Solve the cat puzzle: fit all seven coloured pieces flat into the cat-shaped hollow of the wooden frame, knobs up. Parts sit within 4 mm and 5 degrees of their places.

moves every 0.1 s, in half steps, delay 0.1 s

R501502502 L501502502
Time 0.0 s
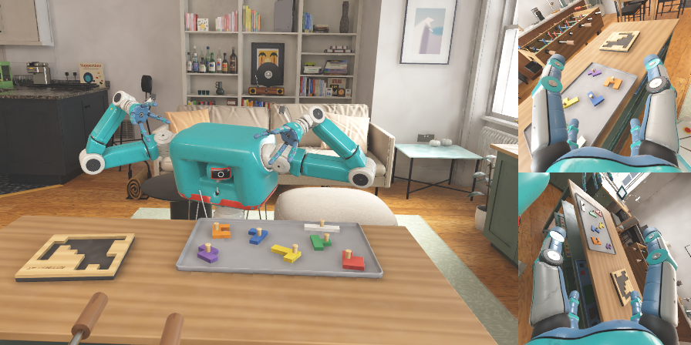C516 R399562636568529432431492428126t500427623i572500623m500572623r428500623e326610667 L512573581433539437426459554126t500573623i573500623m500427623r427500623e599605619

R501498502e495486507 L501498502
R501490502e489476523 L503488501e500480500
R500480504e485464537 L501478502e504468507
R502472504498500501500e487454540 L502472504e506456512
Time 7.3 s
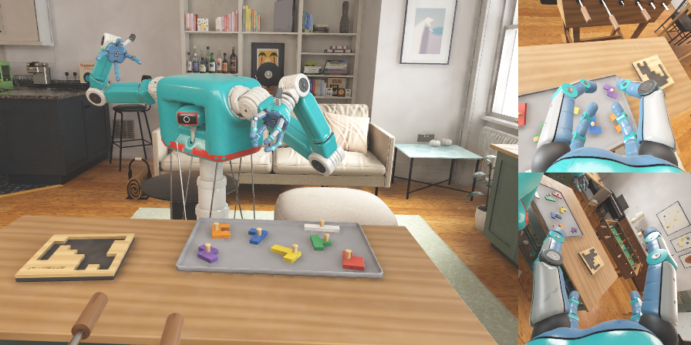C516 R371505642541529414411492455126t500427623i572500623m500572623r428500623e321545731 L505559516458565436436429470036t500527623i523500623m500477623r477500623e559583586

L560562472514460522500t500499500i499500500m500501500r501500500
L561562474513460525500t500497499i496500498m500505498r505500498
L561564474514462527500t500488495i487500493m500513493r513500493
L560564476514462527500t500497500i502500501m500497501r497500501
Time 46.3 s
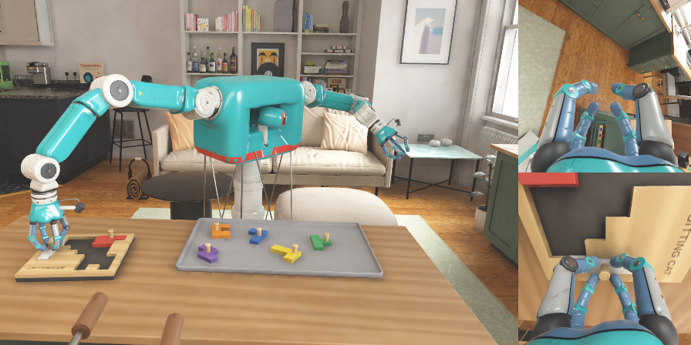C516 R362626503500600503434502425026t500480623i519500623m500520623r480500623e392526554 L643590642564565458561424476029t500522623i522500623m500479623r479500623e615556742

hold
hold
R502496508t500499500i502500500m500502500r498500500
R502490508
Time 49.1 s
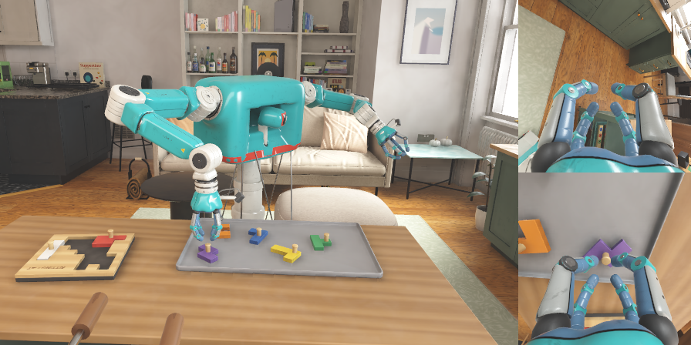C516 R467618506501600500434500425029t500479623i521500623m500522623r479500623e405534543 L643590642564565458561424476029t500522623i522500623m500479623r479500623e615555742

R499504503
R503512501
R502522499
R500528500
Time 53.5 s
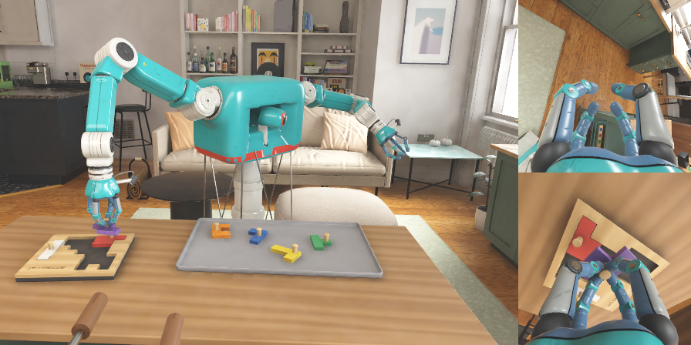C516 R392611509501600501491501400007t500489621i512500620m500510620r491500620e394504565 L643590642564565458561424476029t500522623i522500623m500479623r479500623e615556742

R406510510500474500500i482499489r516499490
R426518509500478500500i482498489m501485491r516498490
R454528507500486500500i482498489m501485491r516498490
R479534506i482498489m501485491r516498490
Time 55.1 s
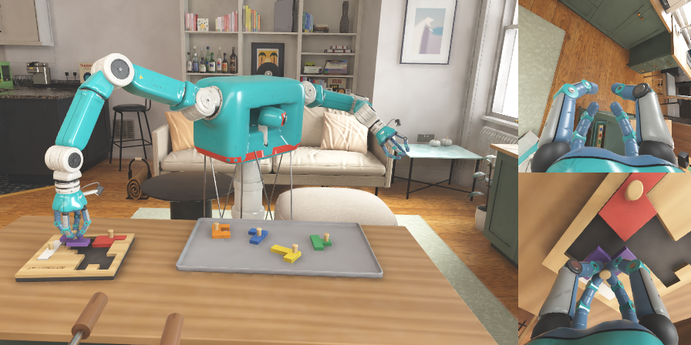C516 R375621510501600502506502400007t500489621i512500620m500510620r491500620e392513560 L643590642564565458561424476029t500522623i522500623m500479623r479500623e615556742

Ri482498489m501485491r516498490
Rt500512492i482498489m501485491r516498490
Ri482498489m501485491r516498490
Ri482498489m501485491r516498490
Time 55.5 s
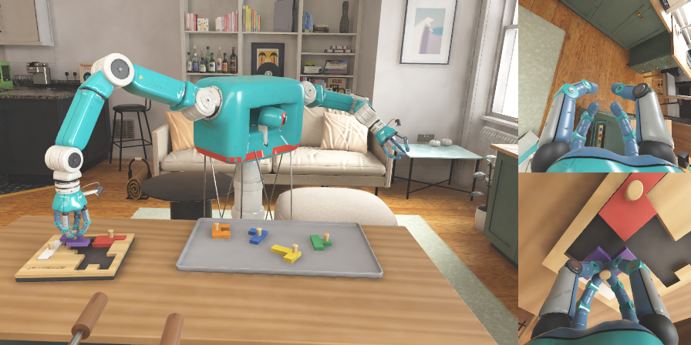C516 R375621510501600502506502400007t500489621i512500620m500510620r491500620e392513560 L643590642564565458561424476029t500522623i522500623m500479623r479500623e615556742

Ri482498489m501485491r516498490
Ri482498489m501485491r516497490
Ri482497489m502485491r516497490
Ri482497489m502485491r516497490
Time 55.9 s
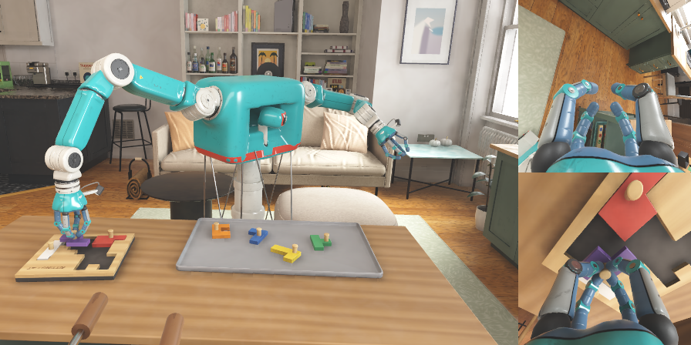C516 R375621510501600502506502400007t500489621i512500620m500510620r491500620e392513560 L643590642564565458561424476029t500522623i522500623m500479623r479500623e615556742

R501502506497500499500i482497489m502485491r516497490
R503504505i482497489m502485491r516497490
R503506505497500499500i482497489m502485491r516497490
R503506505i482497489m502485491r516497490
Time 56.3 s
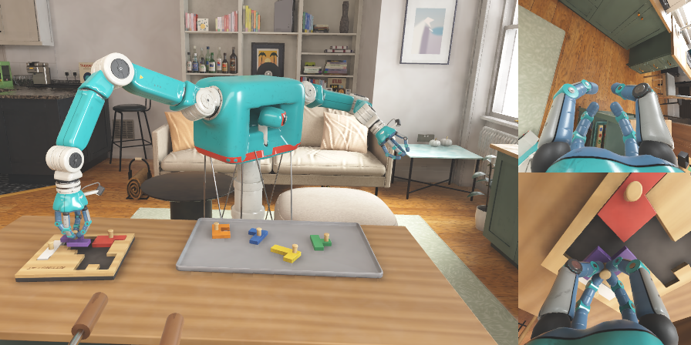C516 R375622510501600500506500400007t500489621i512500620m500510620r491500620e392512560 L643590642564565458561424476029t500522623i522500623m500479623r479500623e615556742

R501506506i482497489m502485491r516497490
R498506505i482497489m502485491r516497490
R498506505i482497489m502485491r516497490
R498506505i482497489m502485491r516497490
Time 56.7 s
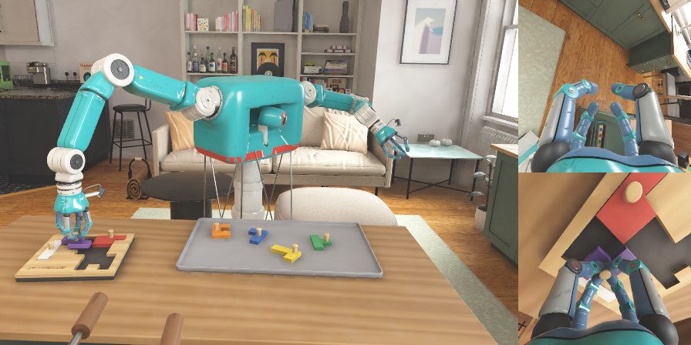C516 R375623510501600500506500400007t500489621i512500620m500510620r491500620e392513560 L643590642564565458561424476029t500522623i522500623m500479623r479500623e615556742

R499506507i482497489m502485491r516497490
R498508505i482497489m502485491r516497490
R498510505i482497489m502485491r516497490
R497508504499498498500i482497489m502485491r516497490
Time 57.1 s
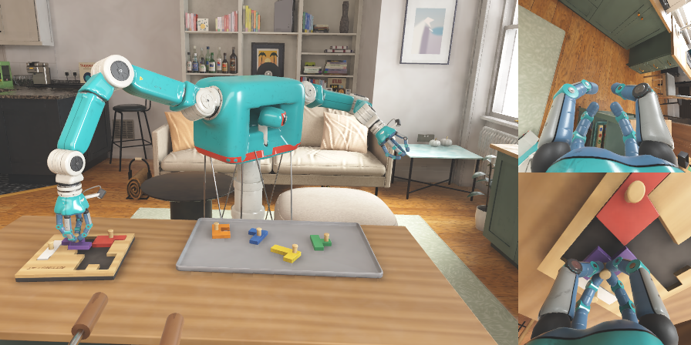C516 R375624510501600500506500400007t500489621i512500620m500510620r491500620e392514559 L643590642564565458561424476029t500522623i522500623m500479623r479500623e615556742

R496508505i482497489m502485491r516497490
R496508505500498500500i482497489m502485492r516497490
Ri482497489m502485492r516497490
R500502504i482497489m502485491r516497490
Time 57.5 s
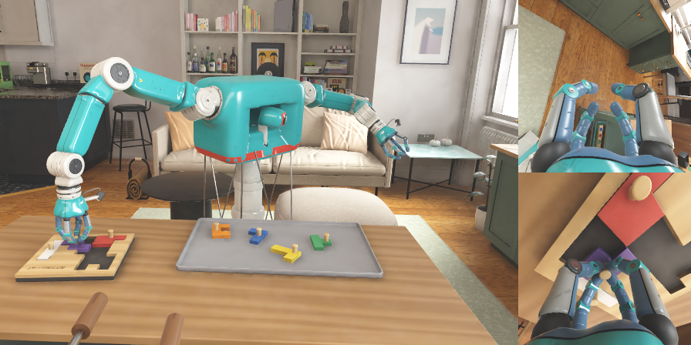C516 R375626510501600500507500400007t500489621i512500620m500510621r491500620e392515559 L643590642564565458561424476029t500522623i522500623m500479623r479500623e615556742

R500502504i482497489m502485491r516497490
Ri482497489m502485491r516497490
Ri482497489m502485491r516497490
Ri482497489m502485491r516497490
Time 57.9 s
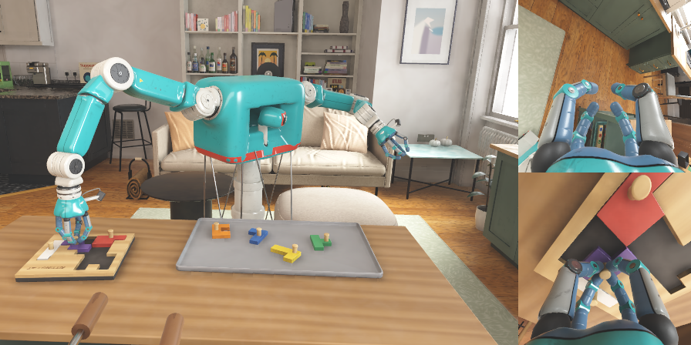C516 R375626510501600500507500400007t500489621i512500620m500510621r491500620e392515559 L643590642564565458561424476029t500522623i522500623m500479623r479500623e615556742

Ri482497489m502485491r516497490
Ri482497489m502485491r516497490
R501502506i482497489m502485491r516497490
Ri482497489m502485491r516497490
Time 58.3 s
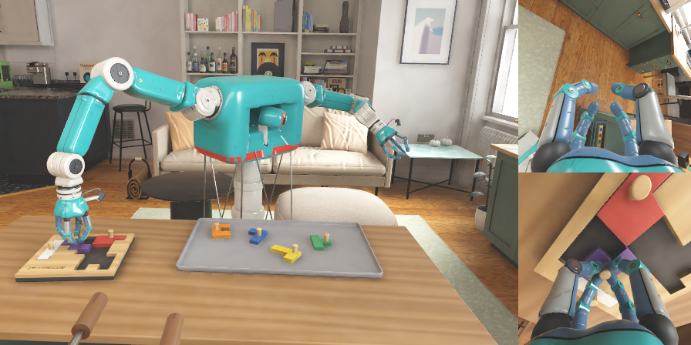C516 R375626510501600500507500400007t500489621i512500620m500510621r491500620e392515559 L643590642564565458561424476029t500522623i522500623m500479623r479500623e615556742

Ri482497489m502485491r516497490
Ri482497489m502485491r516497490
Rt500507496i489498494m501492495r509498494
Rt500501500i499500500m500499500r501500500
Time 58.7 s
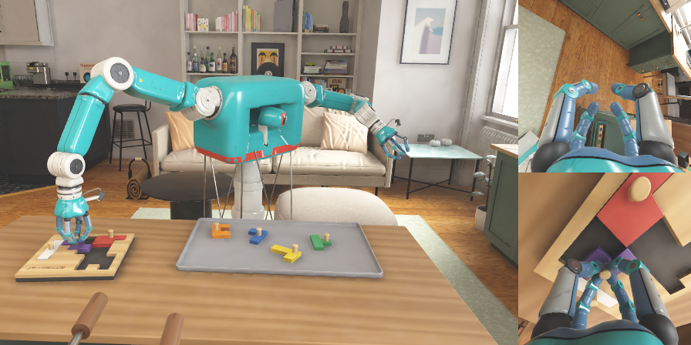C516 R375626510501600500507500400007t500489621i512500620m500510621r491500620e392515559 L643590642564565458561424476029t500522623i522500623m500479623r479500623e615556742

Rt500499500i501500500m500501500r499500500
Rt500497500i503500500m500502500r498500500
R498504505t500496500i503500500m500503500r497500500
Ri503500500m500503500r497500500
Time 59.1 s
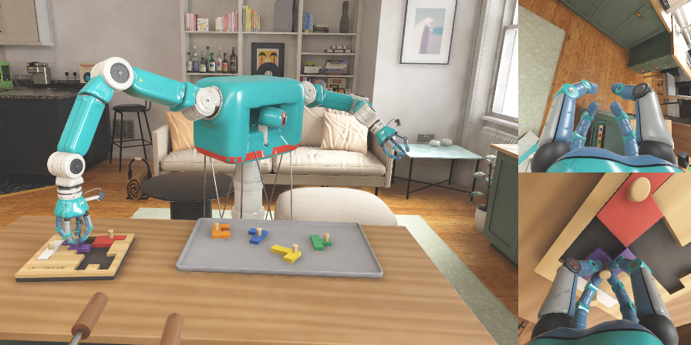C516 R375626510501600500507500400013t500486621i514500621m500512621r488500621e392515559 L643590642564565458561424476029t500522623i522500623m500479623r479500623e615556742

Rt500498500m500503500r497500500
Rt500497501i503500501m500506501r494500501
Rt500496501i504500501m500506501r494500501
Ri504500502m500506502r494500502
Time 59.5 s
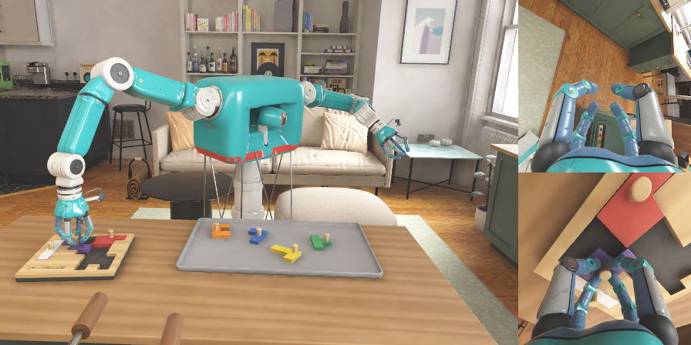C516 R375626510501600500507500400021t500482622i518500622m500517622r483500621e392515559 L643590642564565458561424476029t500522623i522500623m500479623r479500623e615556742

Rt500497501
Rt500498501i502500501r497500501
hold
Ri501500500m500501500
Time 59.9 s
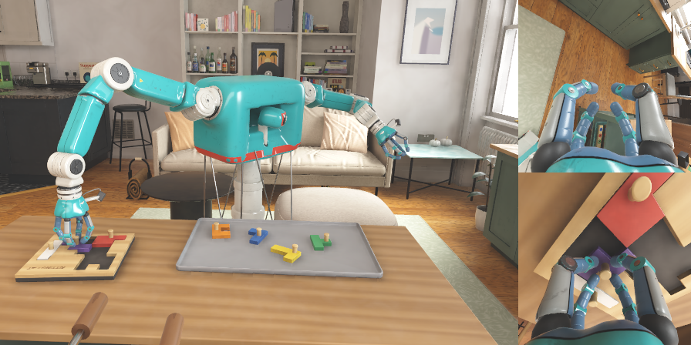C516 R375626510501600500507500400028t500479623i520500623m500520623r479500623e392515559 L643590642564565458561424476029t500522623i522500623m500479623r479500623e615556742

hold
R500498504
R500494504
R500486504
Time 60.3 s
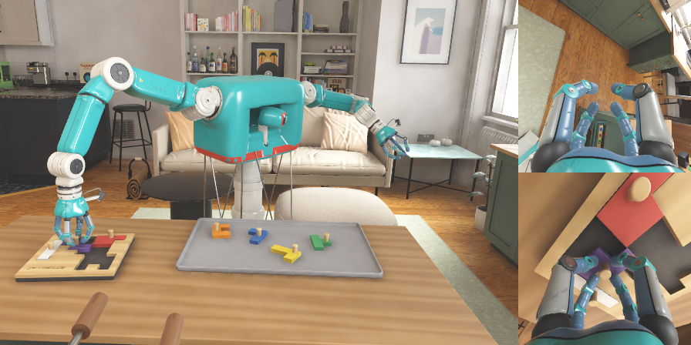C516 R375625510501600500507500400029t500479623i521500623m500521623r479500623e392515559 L643590642564565458561424476029t500522623i522500623m500479623r479500623e615556742

R500472504
R512462505499496498500
R534462505499490498500
R562468502500484500500
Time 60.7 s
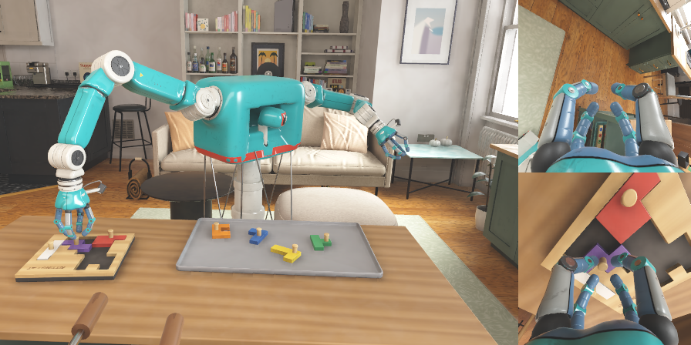C516 R379618510502600500510500400029t500479623i521500623m500521623r479500623e392509562 L643590642564564458561424476029t500522623i522500623m500479623r479500623e615556742

R588478500500480500500
R607488499500476500500
R617496501498472501500
R620500502498472501500
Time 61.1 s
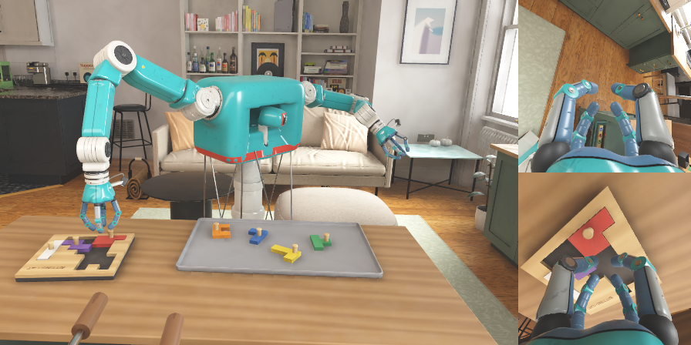C516 R401615510501600500527500404029t500479623i521500623m500521623r479500623e394505564 L643590642564565458561424476029t500522623i522500623m500479623r479500623e615556742

R622502501500472500500
R621502499500472500500
R623502500500472500500
R622502501498472501500
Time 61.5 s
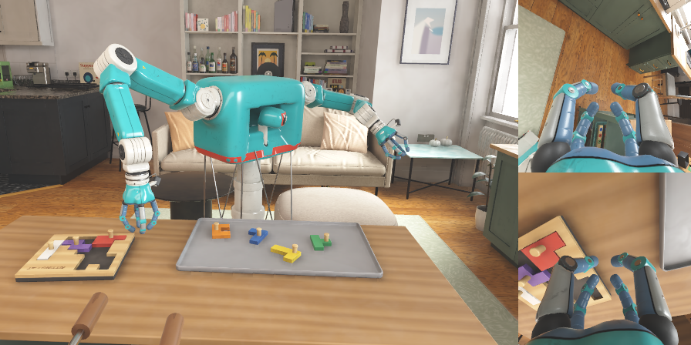C516 R428615509501600500547500412029t500479623i521500623m500521623r479500623e395510559 L643590642564565458561424476029t500522623i522500623m500479623r479500623e615556742

R623502500498472501500
R621502499500472500500
R621502499500472500500e552600426
R622500501498472501500
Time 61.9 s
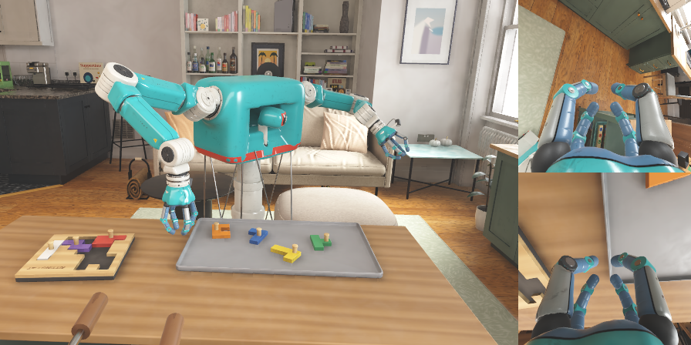C516 R455615508501600501564500424029t500479623i521500623m500521623r479500623e399524549 L643589642564564458561424476029t500522623i522500623m500479623r479500623e615555742

R625500499498472501500 L502504508
R622502501500472500500
R623502503500472500500
R624502502500472500500
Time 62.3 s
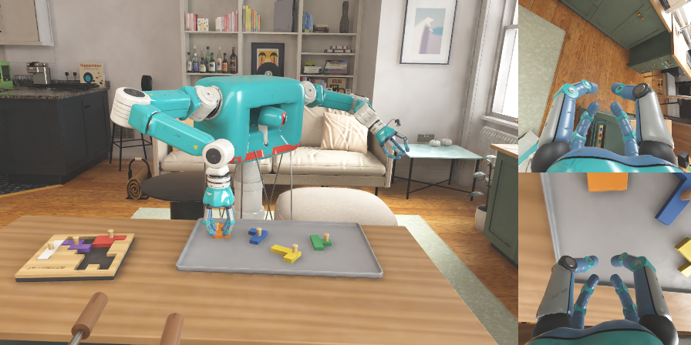C516 R482615508500600500579500439029t500479623i521500623m500521623r479500623e414538537 L643590642564565458561424476029t500522623i522500623m500479623r479500623e615555742

R624502502500472500500
R622506501499472498500
R622510501499472498500
R615512502498474501500e640538489
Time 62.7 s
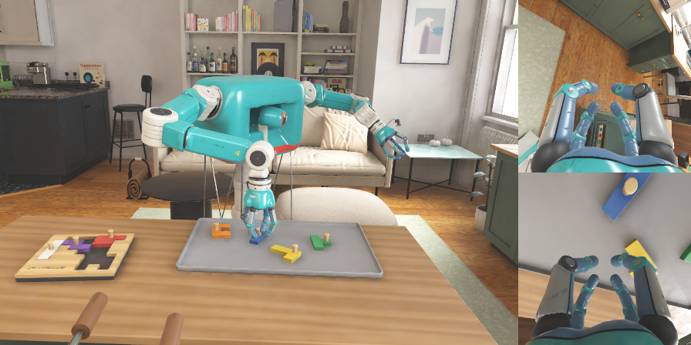C516 R509616507501600500590500457029t500479623i521500623m500521623r479500623e437549531 L643590642564565458561424476029t500522623i522500623m500479623r479500623e615555742

R601512505498476501500
R578510503497482499500
R547508505499490498500
R522504504500494500500
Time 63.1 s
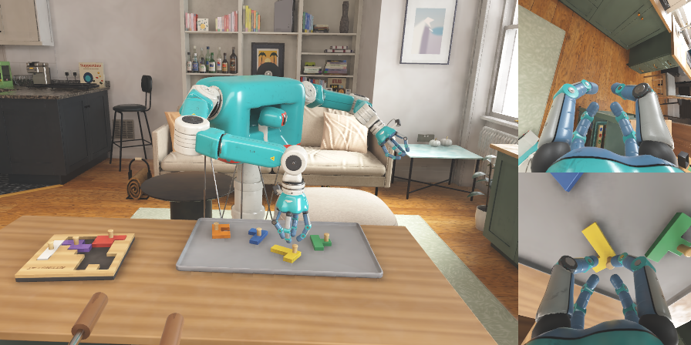C516 R526618507500600500595500470029t500479623i521500623m500521623r479500623e454552531 L643590642564565458561424476029t500522623i522500623m500479623r479500623e615555742

R507500505
hold
hold
hold
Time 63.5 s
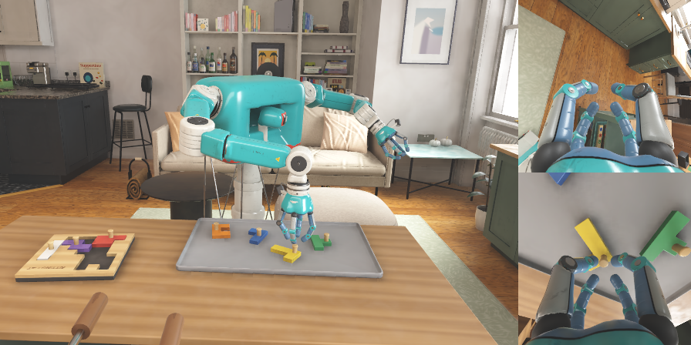C516 R527618507500600500596500471029t500479623i521500623m500521623r479500623e456552531 L643590642564565458561424476029t500522623i522500623m500479623r479500623e615555742

hold
hold
hold
R499500503
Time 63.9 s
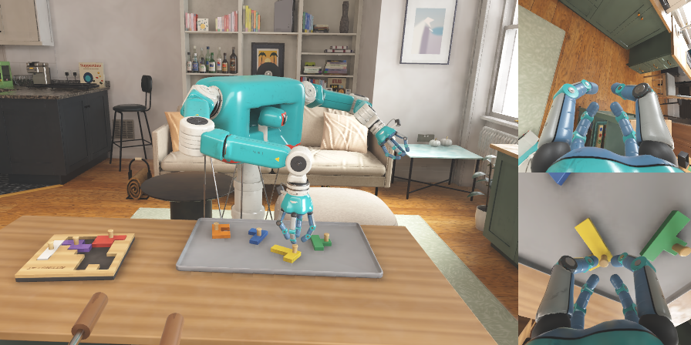C516 R527618507500600500596500471029t500479623i521500623m500521623r479500623e456552531 L643590642564565458561424476029t500522623i522500623m500479623r479500623e615555742

hold
R500498504
hold
hold
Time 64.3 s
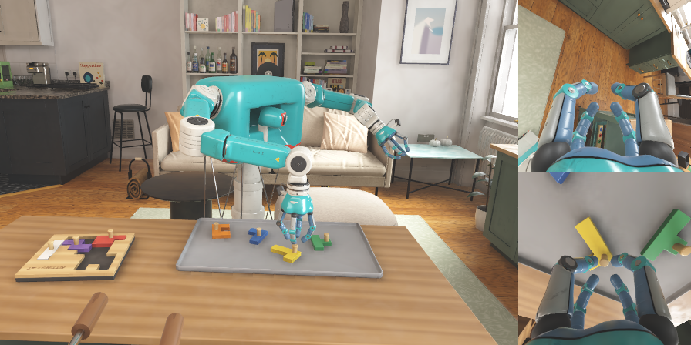C516 R528618506500600500596500471029t500479623i521500623m500521623r479500623e456552531 L643590642564565458561424476029t500522623i522500623m500479623r479500623e615555742

R498504505
R500510504
R500518504
R498524505
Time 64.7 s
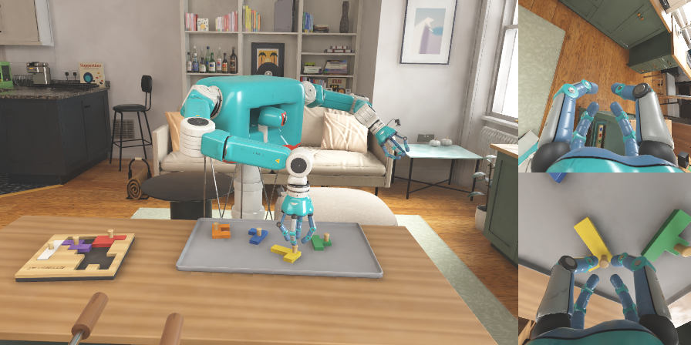C516 R528620506500600500596500471029t500479623i521500623m500521623r479500623e456553531 L643590642564565458561424476029t500522623i522500623m500479623r479500623e615555742

R498524505
R498520505t500503500i497500500m500497500r503500500
R498514505t500504499i495500498m500494498r505500498
R498508505t500503500i497500500m500497500r502500500
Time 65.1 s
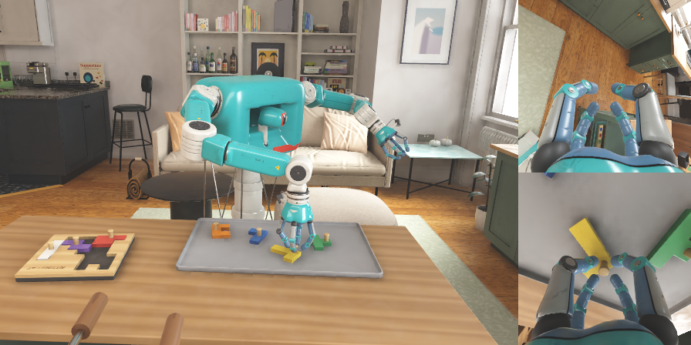C516 R528625506500600500596500471025t500481623i519500623m500519623r481500623e457555532 L643590642564565458561424476029t500522623i522500623m500479623r479500623e615555742

Rt500504498i494500497m500493497r506500497
Rt500509496i487500494m500487494r513500494
Rt500504501i497500501m500497501r502500501
Rt500501502r499500503
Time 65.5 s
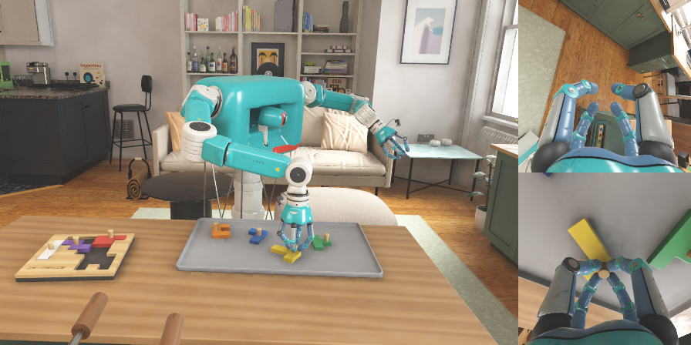C516 R528625506500600500596500471010t500487621i512500620m500511620r488500620e457556532 L643590642564565458561424476029t500522623i522500623m500479623r479500623e615555742

Rt500498500i502500501m500502501r498500501
Rt500508496i488500494m500487494r512500494
Rt500515491i479500487m500478487r522500487
Rt500515492i479500488m500479487r521500488
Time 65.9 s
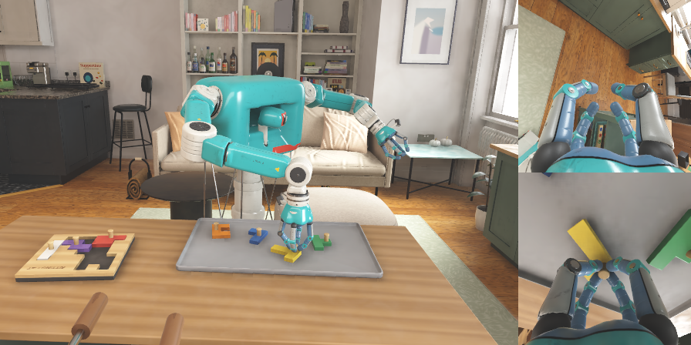C516 R528625506500600500596500471008t500488621i511500620m500510621r489500620e457556532 L643590642564565458561424476029t500522623i522500623m500479623r479500623e615555742

Rm500481488
Rr518500489
hold
hold
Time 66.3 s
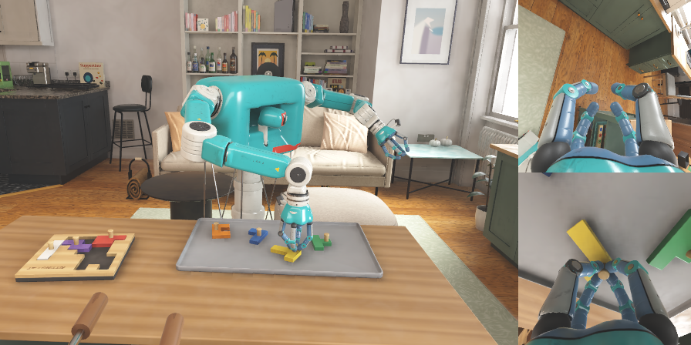C516 R528625506500600500596500471007t500489621i510500621m500509621r489500621e457556532 L643590642564565458561424476029t500522623i522500623m500479623r479500623e615555742

R500496504
R500488504
R499476507
R497466508
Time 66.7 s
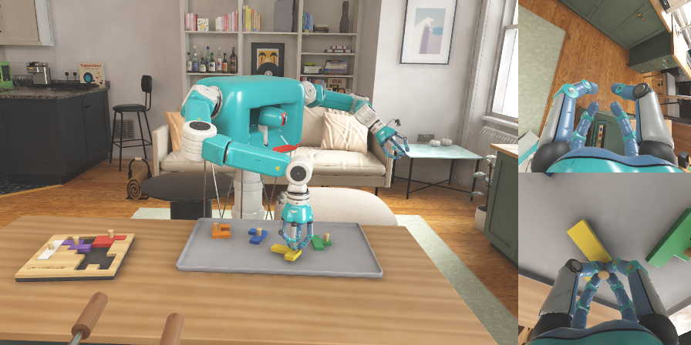C516 R528623506500600500596500471007t500489621i510500621m500509621r489500621e457555532 L643590642564565458561424476029t500522623i522500623m500479623r479500623e615555742

R494458505
R485452505
R460458509500496500500
R432466512500492500500
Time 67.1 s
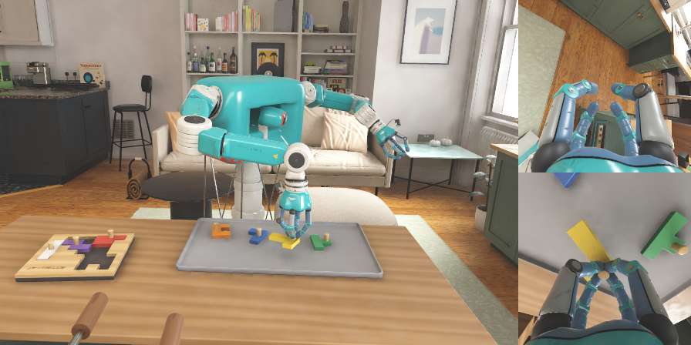C516 R524614507500600500596500472007t500489621i510500621m500509621r489500621e451550531 L643590642564565458561424476029t500522623i522500623m500479623r479500623e615555742

R402480514498488501500e432482499
R385490516498486501500e415476505
R374496517501486502500
R370498517501486502500
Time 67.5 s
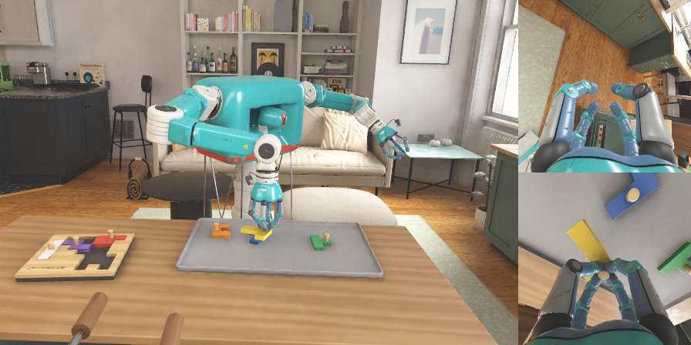C516 R500611509500600499598500482007t500489621i510500621m500509621r489500621e428542532 L643590642564565458561424476029t500522623i522500623m500479623r479500623e615556742

R370500517499486503500
R370500517499486503500
R370498519501484502500
R368498518499484503500
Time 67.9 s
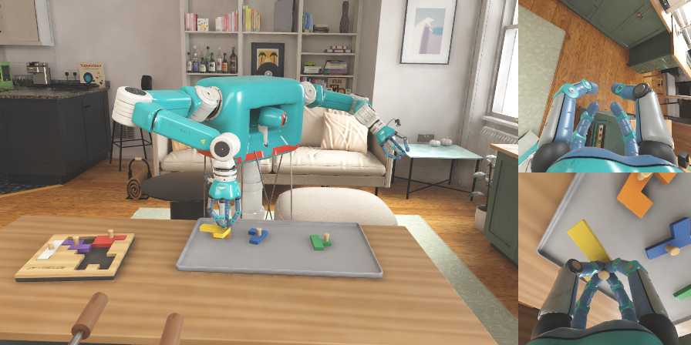C516 R472611512499600499600501493007t500489621i510500621m500509621r489500621e406530543 L643590642564565458561424476029t500522623i522500623m500479623r479500623e615556742

R368500518499486503500
R367500516499486503500t500514492i481499488m500482489r518499489
R369498515498484501500
R370498517499484503500
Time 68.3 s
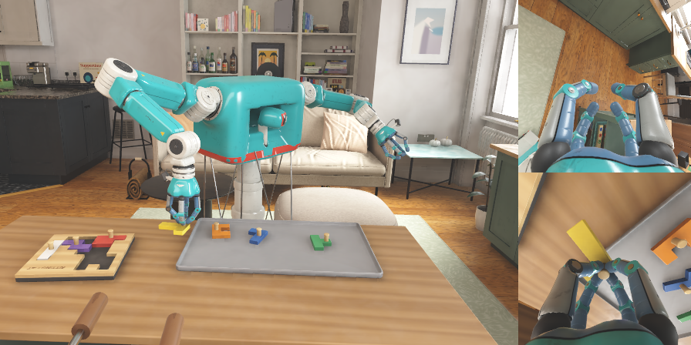C516 R443611515498600498600502504007t500489621i510500621m500509621r489500621e395513557 L643590642564565458561424476029t500522623i522500623m500479623r479500623e615556742

R368500518499486503500
R369500515501486502500
R367500516501484502500
R368500518499482503500
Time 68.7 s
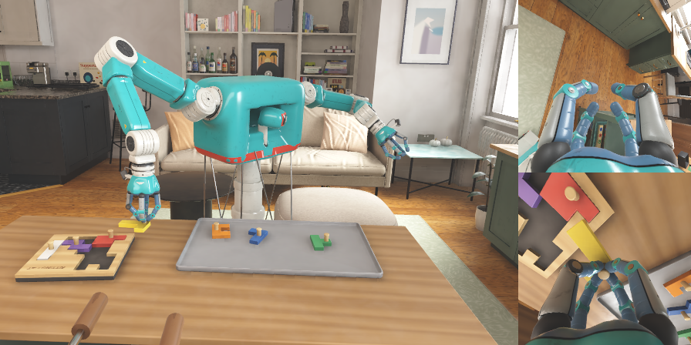C516 R415611518497600498599503514007t500489621i510500621m500509621r489500621e393501568 L643590642564565458561424476029t500522623i522500623m500479623r479500623e615556742

R370502519499482503500
R377504518499484503500
R395512515499486503500
R417520513501490502500
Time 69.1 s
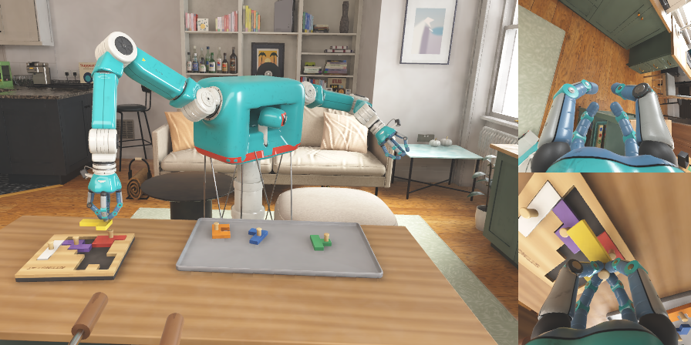C516 R389612520496600497597504525007t500489621i510500621m500509621r489500621e391499572 L643590642564564458561424476029t500522623i522500623m500479623r479500623e615556742

R448528508501492502500
R474532506
R491532505500498500500
R498526505
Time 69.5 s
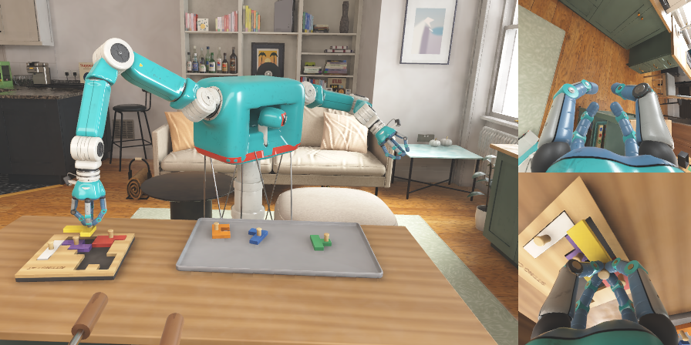C516 R382619521496600497596505528007t500489621i510500621m500509621r489500621e390504569 L643590642564565458561424476029t500522623i522500623m500479623r479500623e615556742

R497518504
R497510504
R498506505
R498502505
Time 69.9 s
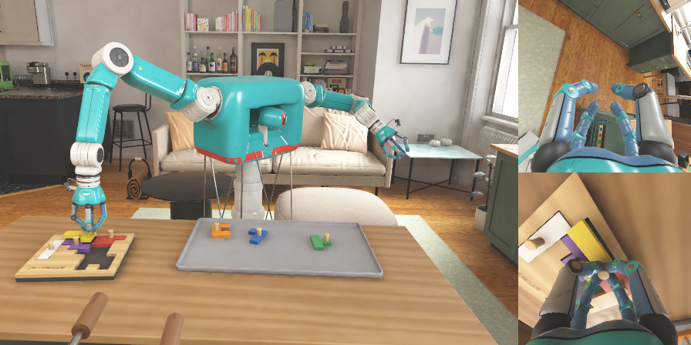C516 R382621521496600497596505528007t500489621i510500621m500509621r489500621e390506568 L643590642564565458561424476029t500522623i522500623m500479623r479500623e615556742

hold
hold
hold
hold
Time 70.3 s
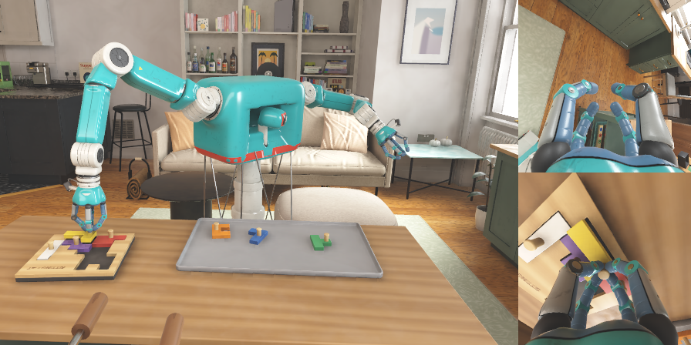C516 R382621521496600497596505528007t500489621i510500621m500509621r489500621e390506568 L643590642564565458561424476029t500522623i522500623m500479623r479500623e615556742

hold
hold
hold
Ri481499488r518499489
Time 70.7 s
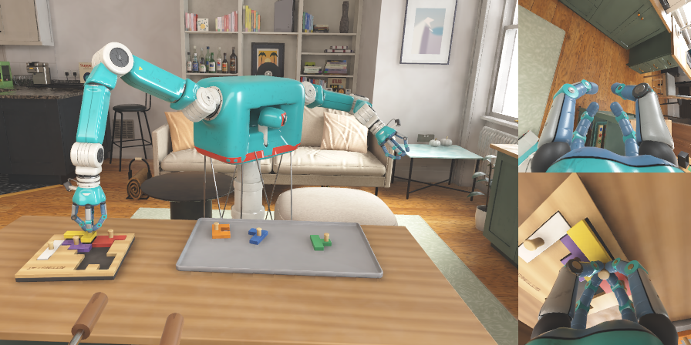C516 R382621521496600497596505528007t500489621i510500621m500509621r489500621e390506568 L643590642564565458561424476029t500522623i522500623m500479623r479500623e615556742

Ri481499488r518499489
Rt500514491i481499488r518499489
Ri481499488r518499489
Ri481499488r518499489
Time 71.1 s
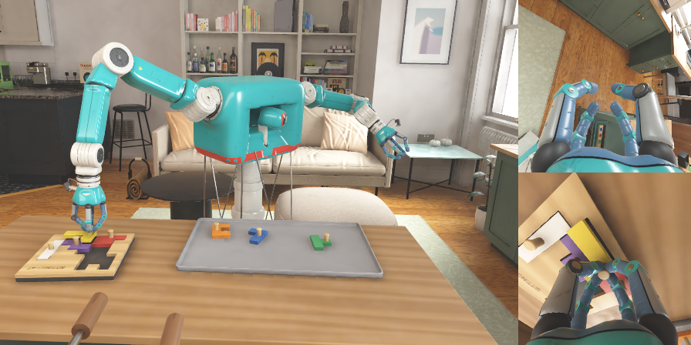C516 R382621521496600497596505528007t500489621i510500621m500509621r489500621e390506568 L643590642564565458561424476029t500522623i522500623m500479623r479500623e615556742

Ri481499488m500482489r518499489
Ri481499488r518499490
Ri481499488r518499490
Ri481499488r518499489
